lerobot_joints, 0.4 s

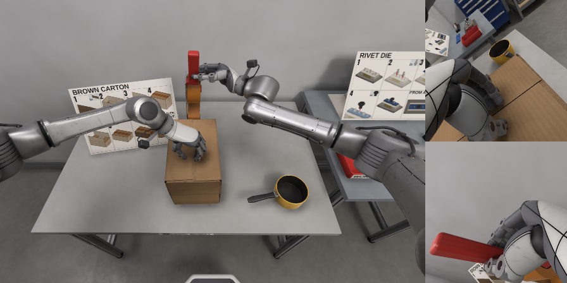R joints 51 35 -62 87 40 -2 119, 739 55 1178, -6 100 -1, 98 6 -17, 18, tips 16 33 135, 25 63 135, 7 70 136, -10 76 131. L joints 51 47 -65 90 -83 51 128, 536 78 988, 0 -1 -100, 0 100 -1, 22, tips 16 -33 133, 24 -71 135, 7 -72 135, -12 -74 131. Torso joints 897. Base. Head 0 52. Camera 133 0 1589, 62 0 -79, 0 -100 0
{"right_j1.pos": 50.9, "right_j2.pos": 34.6, "right_j3.pos": -62.0, "right_j4.pos": 87.4, "right_j5.pos": 39.5, "right_j6.pos": -1.7, "right_j7.pos": 118.7, "right_grip.pos": 17, "right_thumb_x.pos": 15.6, "right_thumb_y.pos": 32.7, "right_thumb_z.pos": 134.6, "right_index_x.pos": 25.4, "right_index_y.pos": 62.8, "right_index_z.pos": 134.5, "right_middle_x.pos": 7.1, "right_middle_y.pos": 70.0, "right_middle_z.pos": 135.6, "right_ring_x.pos": -10.2, "right_ring_y.pos": 76.4, "right_ring_z.pos": 131.1, "left_j1.pos": 50.6, "left_j2.pos": 47.3, "left_j3.pos": -65.4, "left_j4.pos": 89.9, "left_j5.pos": -83.4, "left_j6.pos": 51.3, "left_j7.pos": 127.8, "left_grip.pos": 21, "left_thumb_x.pos": 15.8, "left_thumb_y.pos": -32.7, "left_thumb_z.pos": 132.7, "left_index_x.pos": 24.5, "left_index_y.pos": -70.5, "left_index_z.pos": 134.6, "left_middle_x.pos": 6.7, "left_middle_y.pos": -71.7, "left_middle_z.pos": 134.7, "left_ring_x.pos": -11.6, "left_ring_y.pos": -74.1, "left_ring_z.pos": 131.3, "t1.pos": 897.1, "forward.pos": 0.0, "left.pos": 0.0, "turn_left.pos": 0.0, "pan.pos": -0.1, "tilt.pos": 51.7}

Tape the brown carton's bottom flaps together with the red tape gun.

{"right_j1.pos": 39.0, "right_j2.pos": 31.0, "right_j3.pos": -52.3, "right_j4.pos": 94.5, "right_j5.pos": 27.8, "right_j6.pos": -0.4, "right_j7.pos": 108.5, "right_grip.pos": 3, "right_thumb_x.pos": 20.6, "right_thumb_y.pos": 77.6, "right_thumb_z.pos": 111.6, "right_index_x.pos": 22.1, "right_index_y.pos": 45.0, "right_index_z.pos": 126.5, "right_middle_x.pos": 5.7, "right_middle_y.pos": 55.6, "right_middle_z.pos": 130.4, "right_ring_x.pos": -11.6, "right_ring_y.pos": 64.7, "right_ring_z.pos": 127.4, "left_j1.pos": 50.3, "left_j2.pos": 47.1, "left_j3.pos": -65.6, "left_j4.pos": 89.4, "left_j5.pos": -83.5, "left_j6.pos": 51.2, "left_j7.pos": 127.4, "left_grip.pos": 26, "left_thumb_x.pos": 15.3, "left_thumb_y.pos": -29.2, "left_thumb_z.pos": 133.6, "left_index_x.pos": 24.5, "left_index_y.pos": -72.9, "left_index_z.pos": 135.2, "left_middle_x.pos": 6.7, "left_middle_y.pos": -72.5, "left_middle_z.pos": 135.1, "left_ring_x.pos": -11.6, "left_ring_y.pos": -74.1, "left_ring_z.pos": 131.3, "t1.pos": 896.8, "forward.pos": 0.0, "left.pos": -0.1, "turn_left.pos": 0.0, "pan.pos": -0.1, "tilt.pos": 51.7}
